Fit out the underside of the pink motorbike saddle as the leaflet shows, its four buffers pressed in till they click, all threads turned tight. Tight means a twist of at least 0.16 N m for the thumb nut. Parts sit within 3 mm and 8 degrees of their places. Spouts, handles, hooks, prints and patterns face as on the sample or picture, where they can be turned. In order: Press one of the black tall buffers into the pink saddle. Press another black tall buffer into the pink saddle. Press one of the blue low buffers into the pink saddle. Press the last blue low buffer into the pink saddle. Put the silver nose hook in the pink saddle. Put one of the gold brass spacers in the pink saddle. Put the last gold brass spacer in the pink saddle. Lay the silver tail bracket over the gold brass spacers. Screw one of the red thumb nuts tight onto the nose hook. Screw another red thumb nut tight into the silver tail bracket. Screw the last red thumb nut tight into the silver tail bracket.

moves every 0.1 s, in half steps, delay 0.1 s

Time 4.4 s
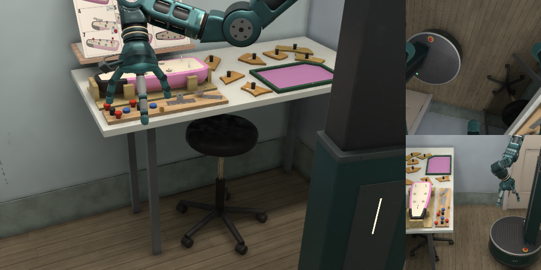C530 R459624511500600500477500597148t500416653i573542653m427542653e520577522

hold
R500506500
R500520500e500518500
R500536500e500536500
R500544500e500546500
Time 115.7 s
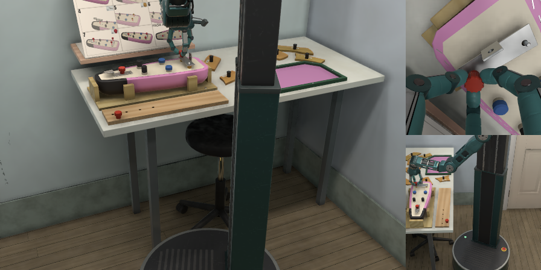C530 R476654693500600500428500431018t500484651i516509651m486508652e476595615

R500502500500590500500
R500502500498584501500
R500500500500562500500
R500496500500528500500
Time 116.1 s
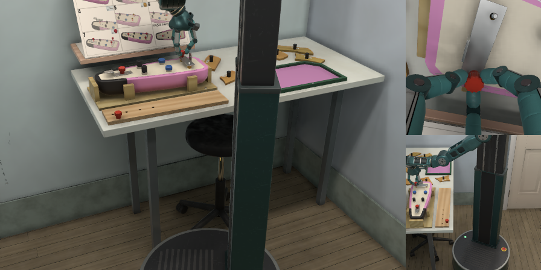C530 R476654693499600500401499489018t500484651i516509651m486508652e472582627

R500494500
hold
R500494500500500500500
hold
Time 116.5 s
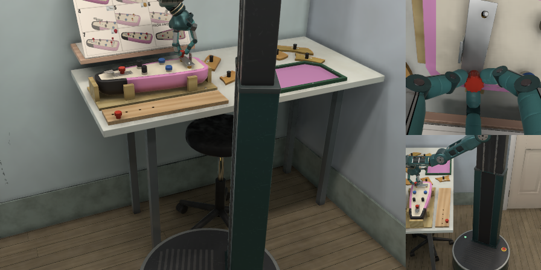C530 R476654693500600500400500495018t500484651i516509651m486508652e471579629

hold
R499496498t500524485i468482476m532482475
Rt500511495i485492492m515492492
Rt500499500i500500501m500500501
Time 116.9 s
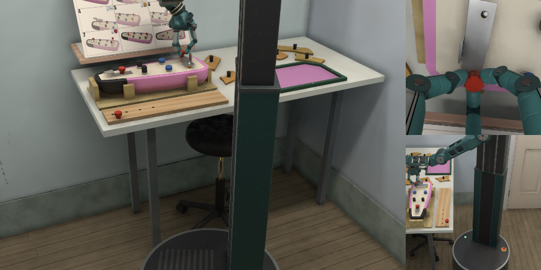C530 R476654693500600500400500495018t500483651i516509651m486508652e471579629

R499496498500494500500t500499500i501500500m499500500
R499498498500466500500t500499499i501501499m499501499
R499500498500434500500t500499499i501501499m499501499
R498500496500418500500t500499499i501501499
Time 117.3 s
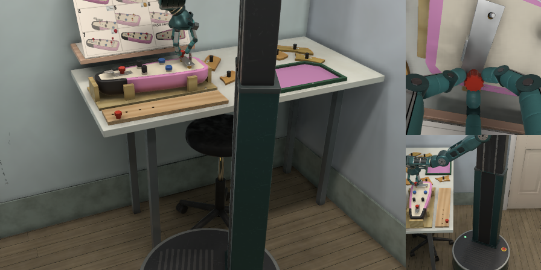C530 R476654693500600500402500478023t500480652i518510652m483510652e472582627

R501500497500422500500t500499500
R509500496500450500500
R516500497
R523502506t500501500
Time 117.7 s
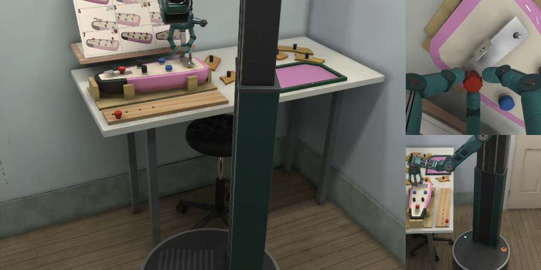C530 R477653693499600500422499437027t500479651i519511651m481511653e475593617

R521502516
R490502516m505497498
R456502510m506497497
R458500501i499499500
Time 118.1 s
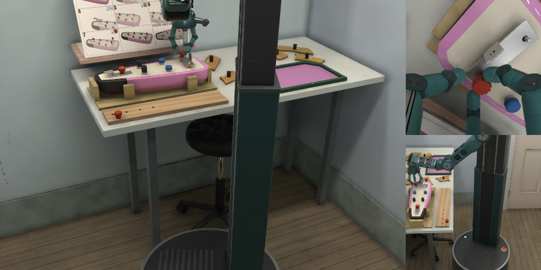C530 R477653695500600499422499437027t500480651i520512652m481511652e475591619

R478502486m501499500
R499502462i494497499m499500501
R516502446i497498499
R527504473
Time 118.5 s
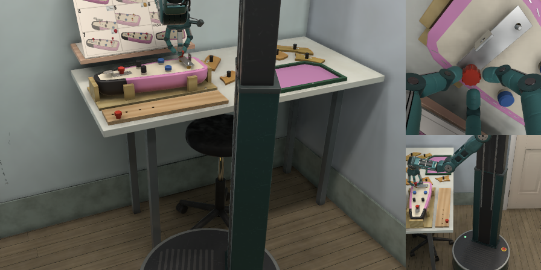C530 R474653691500600501422500437028t500474653i518511652m483510652e473593617

R531504514t500507497i501500500
R532498538
R526500539t500501500
R490504529m508495497
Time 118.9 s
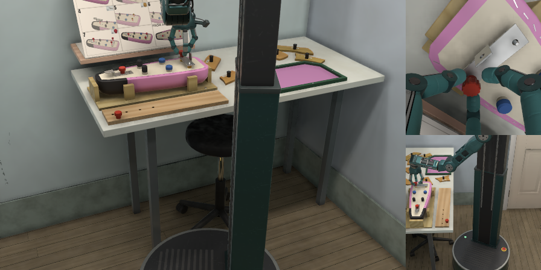C530 R479653693499600500422499437029t500481650i518511651m475514654e476593617

R452502515t500499501m509495497
R453498499
R476498483i495497499m501500500
R502502459i494497498m499501500
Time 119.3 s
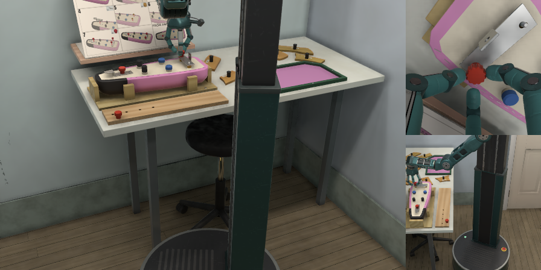C530 R473653695499600500422499437026t500479652i521512652m484509651e473589621

R517504443t500502499i498499500
R531504472t500505498
R531504514t500508497
R532498538
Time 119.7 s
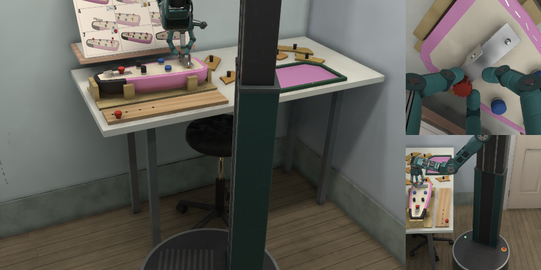C530 R477654689499600500422499437026t500479652i518511652m481511652e475596613

R527500540t500501500
R489502532t500499501m508496498
R452502517m509495498
R453498499t500499500m504497499
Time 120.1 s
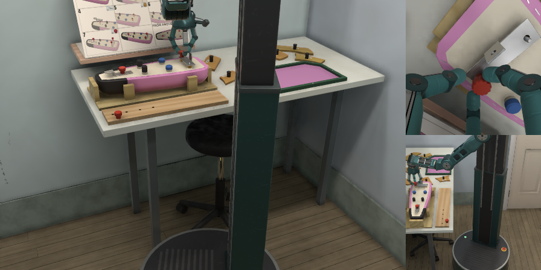C530 R477654696500600499422499437028t500480651i522512653m481511652e476590620

R476498483i494497498m501500500
R500500460i494497497m499501500
R517504443i498499499
R531504472t500505498
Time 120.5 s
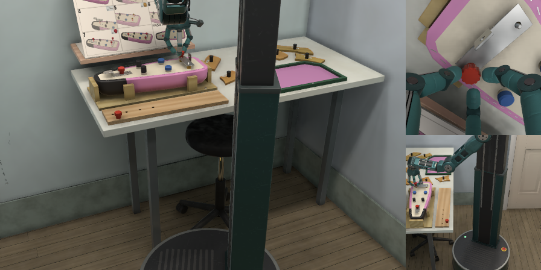C530 R473653691500600501422500437028t500473653i518510651m483510652e473593617

R533502513t500509497
R532498538
R526500539t500501500
R488502530t500499501m508495497
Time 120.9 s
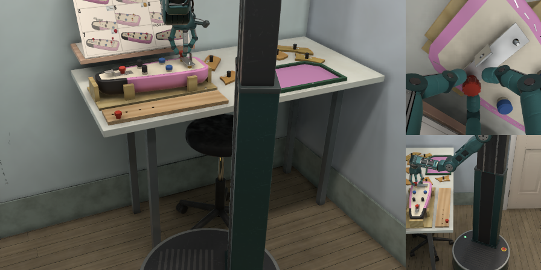C530 R479654693499600500422499437029t500481650i518510652m475514654e476593617

R452502517m509495497
R453498499m504497499
R476498483m501500500
R500502460i494497498m499501501
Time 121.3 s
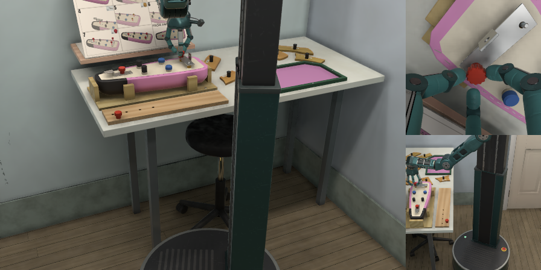C530 R473654695499600500422499437026t500479652i521512653m484509651e473589621

R517504443i498499499
R531504472
R533504513t500509497
R532498538t500504498
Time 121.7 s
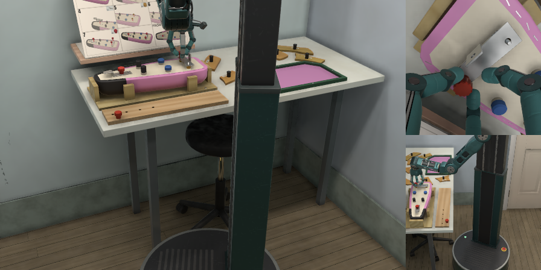C530 R477654689499600500422499437026t500479652i518510651m481511653e475596613

R526500539t500501499m503498498
R488502530t500499500
R450502516m508495496
R453498499m504497498
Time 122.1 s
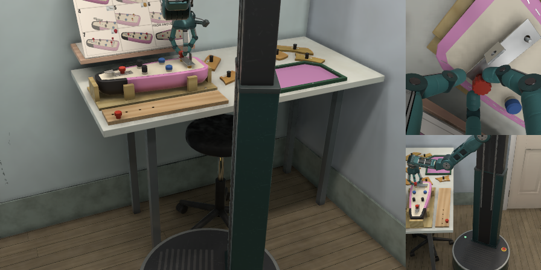C530 R477654696500600499422499438027t500481651i521512652m481511652e475590620

R476498483m501500500
R500502460i494496498
R515504444i497499499m499501501
R521504474i499500500
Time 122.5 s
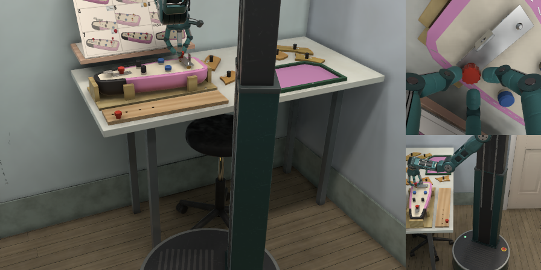C530 R473654692500600501422500437028t500473653i518510651m483510651e473593617

R512504516t500509498
R503498530t500506498
R500500518
hold
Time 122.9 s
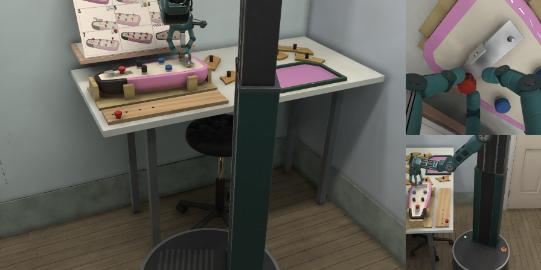C530 R476654691500600499422499437026t500480651i518510651m481511652e475593617

Rt500503499
Rt500503499m503498499
hold
R501498502m504498499
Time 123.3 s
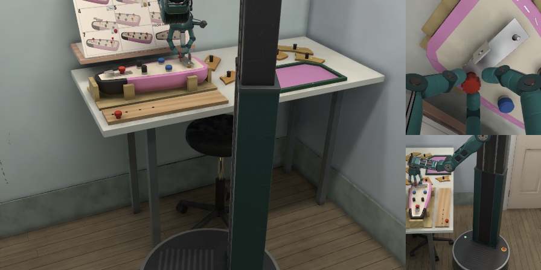C530 R476654693499600499422499438025t500481651i518510651m481511652e475593617

R510500502
R518500505
R528500515t500501500m505497498
R519500524
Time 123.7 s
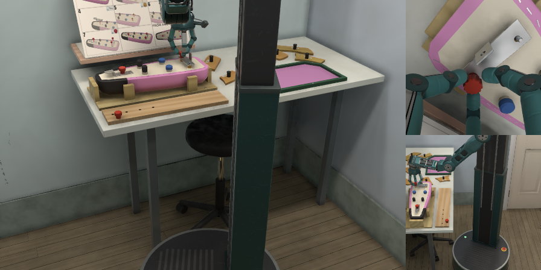C530 R477654694499600500422499437025t500482650i518510651m479512653e475593617

R478502520t500498501m508496497
R446502509t500498501m507496497
R452500497m502499499
R478502482t500499500i492495498m498501501
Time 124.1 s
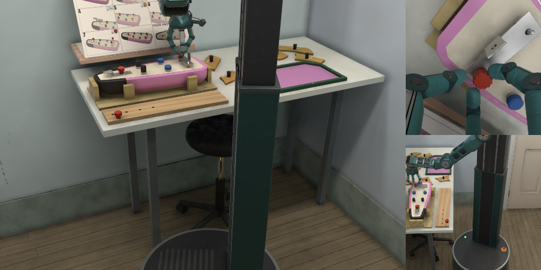C530 R474654696500600499422499437027t500481651i526515654m486508651e473588622

R503504456t500499500i491495497m497502501
R519504448i494496498
R532504480i499499500
R534504515t500507497
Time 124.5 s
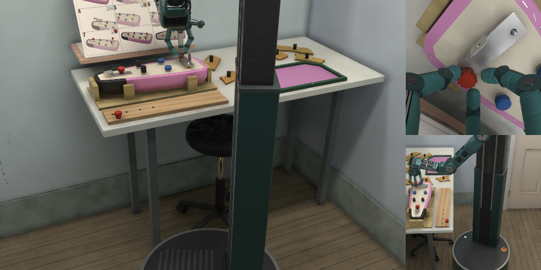C530 R475654690500600500422500437026t500475653i517510651m483510652e474595614

R533500535t500505498
R518502536t500502499i501501500
R476504528t500500501m506497499
R444500514t500499501m504498499
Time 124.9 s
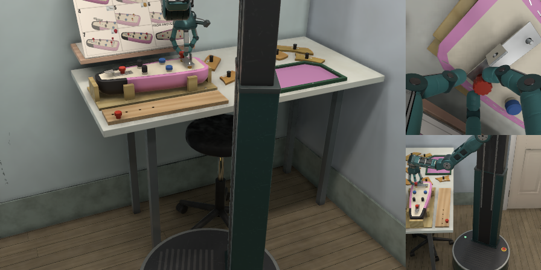C530 R479655696500600499422499438026t500481650i520512652m481511652e476591620

R454500496m501499500
R475502481i491495498
R497502457i490494497m499500500
R513502449i493496497
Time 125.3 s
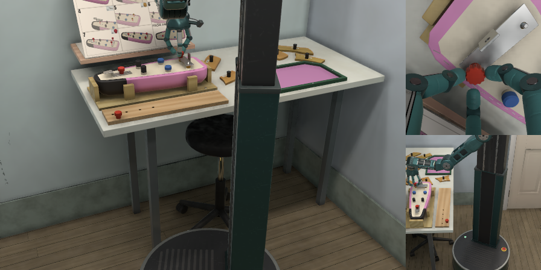C530 R472654694500600500422500437027t500478652i520512652m483510652e473590620

R519504484i499499499
R518504514t500509497
R507498519t500508497i502501501
Rt500502499
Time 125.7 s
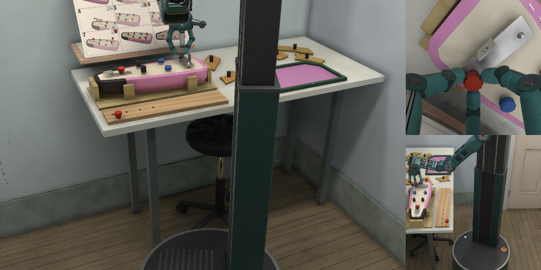C530 R475654693499600500422499437024t500480651i518510651m482510652e474593617

Rt500499500
R499502503
hold
R500500496
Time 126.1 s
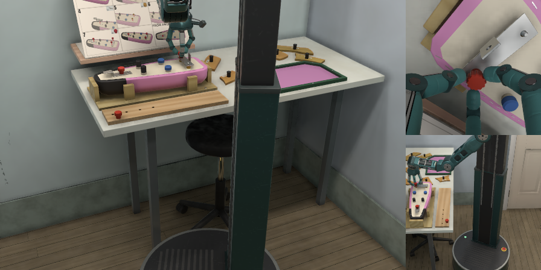C530 R475654694500600499422499438026t500480651i520512652m482510652e474592618

R497500495500492500500
R498502496500466500500i498499499
R499502498500440500500
R502500499500430500500
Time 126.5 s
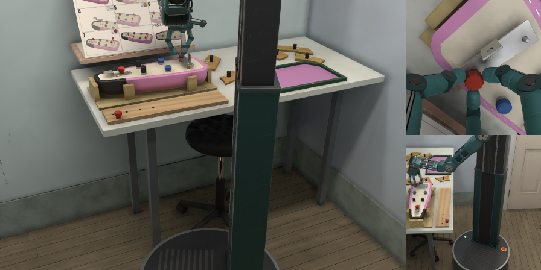C530 R475655693500600499434499425025t500480651i519511652m482510652e475594616

R502498499502438499500t500497501i498499501m503499500
R500500500502466499500i502501501m503498500
R500504500500490500500
Rt500506498i491495496m509495496
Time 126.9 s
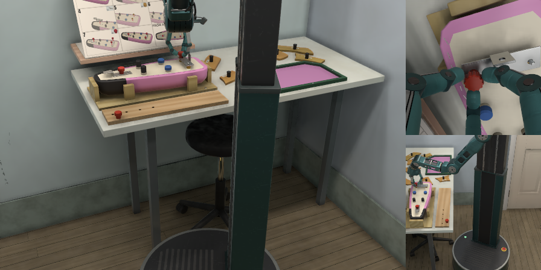C530 R475654693500600500464500407026t500478652i519511652m483510652e478598611

Rt500519491i476486485m523487485
Rt500529484i465480473m534481472
R503498501500512500500t500526484i465480472m534481471
R503498501500550500500t500524486i467481475m532482474
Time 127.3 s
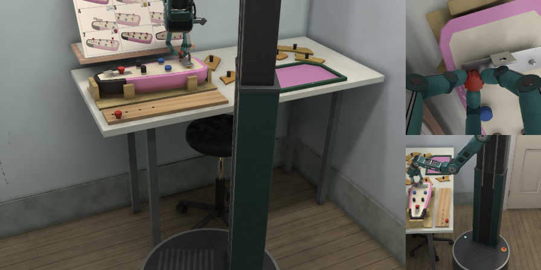C530 R475655693500600499463500407018t500483650i516509651m486508651e478598611

R500498500500586500500t500525484i465480472m533481472
R500498500500602500500
R500498500500602500500
R499498498500592500500
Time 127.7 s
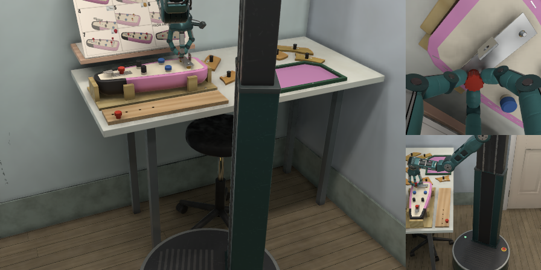C530 R475655693499600499416499446018t500483650i516509651m487508651e474592618

R499498498500582500500
R499496498500560500500t500513493i480489488m518490488
R498494496500530500500t500499500i499500500m500500501
Ri501500500m499500500
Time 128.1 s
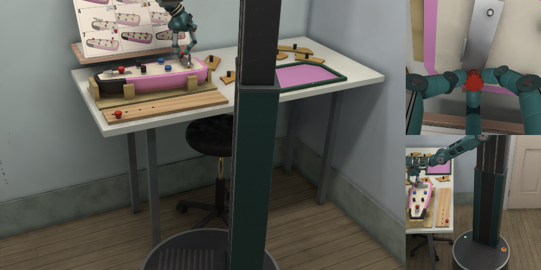C530 R475655693499600500400499493019t500482650i517510651m487508651e471579629

Rt500499500i501501500m499501500
Rt500499499i501501499m499501499
hold
R500500500500482500500
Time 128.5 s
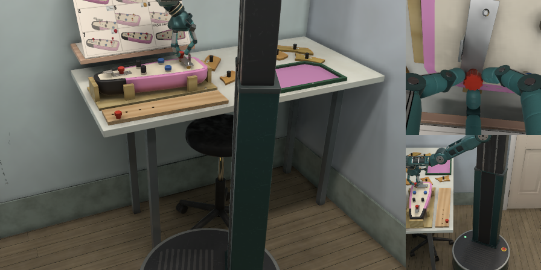C530 R475654693499600500400499495024t500479650i518511651m484509651e471578630

R500500500500450500500
R500500500500424500500
R499500498500410500500
R501500497502404499500
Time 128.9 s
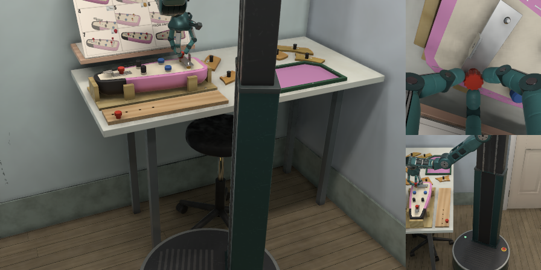C530 R475654693499600499411499455025t500479650i519511651m484509651e472587623

R502500499502400499500
R503500501500408500500t500494503i501500502m500500502
R501500502500446500500i499499502m501499502
R500502500502482499500m502499501
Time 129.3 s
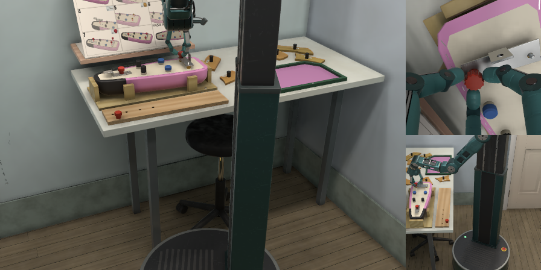C530 R475654693500600499458499409027t500476651i520511652m484509652e477597613

Ri496498500m504498500
Rt500507498i492495496m508495496
R502502499t500520491i477487486m523487485
Rt500530484i466480473m534480472
